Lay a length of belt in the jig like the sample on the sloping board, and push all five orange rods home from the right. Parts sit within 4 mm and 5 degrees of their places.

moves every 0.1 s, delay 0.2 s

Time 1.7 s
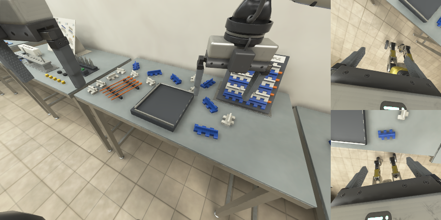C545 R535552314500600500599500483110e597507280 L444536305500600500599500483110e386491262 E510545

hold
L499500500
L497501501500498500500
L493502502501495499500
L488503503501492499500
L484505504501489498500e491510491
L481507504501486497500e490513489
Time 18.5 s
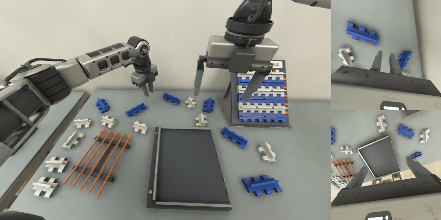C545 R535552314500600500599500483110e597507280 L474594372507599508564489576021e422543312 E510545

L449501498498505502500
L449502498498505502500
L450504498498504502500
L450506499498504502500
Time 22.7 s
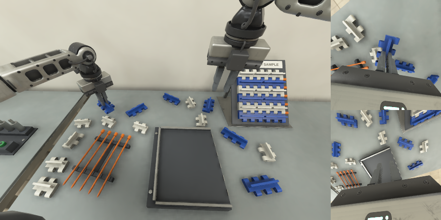C545 R540556329502599510598500478021e597511282 L436595351499600501565500576005e392542293 E510545

R511512530507503498500 L536493459499490500500
R512513529507503498500 L537495460499490499500
R511514529507502499500 L537496460499490499500
R511515530506502499500 L537496460499490500500
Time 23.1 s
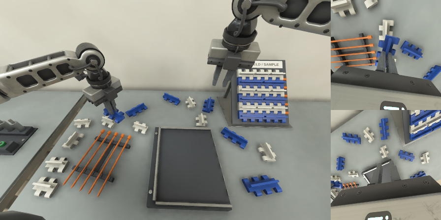C545 R545561343506598519596500474021e595514284 L452591334500600500552500585005e393542294 E510545

R511516529506503498500 L537496459500490500500
R511517527506503498500 L537497459500490500500
R510519525506503498500 L537498460499489500500
R509520525506502498500 L536499460499489500500
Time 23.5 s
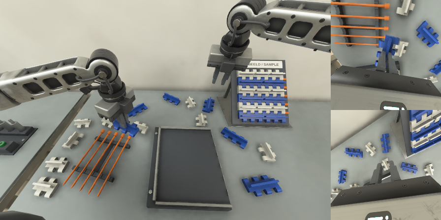C545 R550568356509596528595500470021e592518287 L468589316500600501539500592005e400545300 E510545

R508522523505502498500 L536500460500490499500e536505520
R508524520504502499500 L536501460500490499500e541496521
R507525516504502499500 L537502460499489500500e547495521
R505524512503501499500 L537503461499489500500e552500517
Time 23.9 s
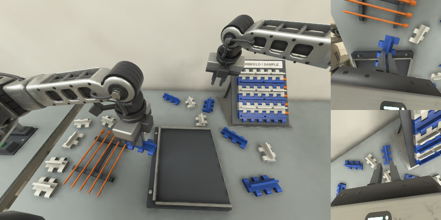C545 R554578366513593534594500466021e589523289 L484589298500600500524500597005e417546309 E510545

R503521508502501499500 L535504462500490499500e552496513
R502518505 L531506465500491499500e550496508
R501513503e498503500 L524508472500493500500
R500509501 L517508481500495500500
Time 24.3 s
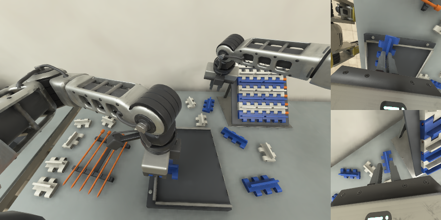C545 R556588371515592537593500465021e587529291 L500591281500600500509500600005e440545315 E510545

R499505501 L509506490
R500504500 L504504497499499499500
R500502500
hold
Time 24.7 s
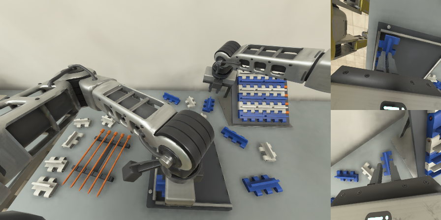C545 R556591372514592538594500465021e586529291 L506593274500600500503500600005e448546315 E510545

hold
hold
R500507500 L499505500
R500515500501500500500 L498510500501500501500
R500518500 L499511500
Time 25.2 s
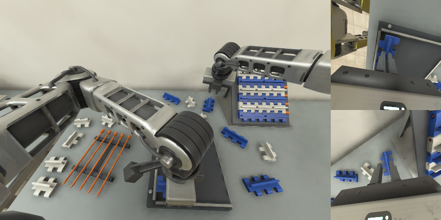C545 R556591372514592538594500465021e586529291 L507593274501600500503500600005e447547315 E510545

R500518499 L500510500
R500518500 L500508500
R500517500 L500506501
R500514499 L500505501
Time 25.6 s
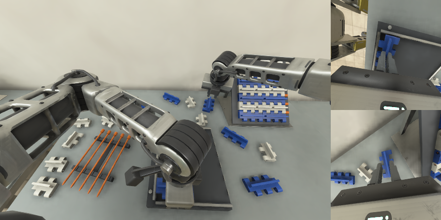C545 R556599372514591538594500465021e586533291 L506598274500600500503500600005e447549315 E510545

R500511500 L500504500
R500510500 L500505500
R500509500 L500505500
R500507500 L500504500
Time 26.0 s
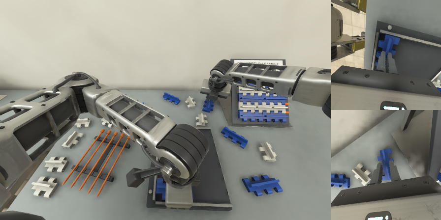C545 R556605372514591538594500465021e585536292 L506600274500600500503500600005e447550314 E510545

R500506500 L500503500
L500502500
hold
R500500500
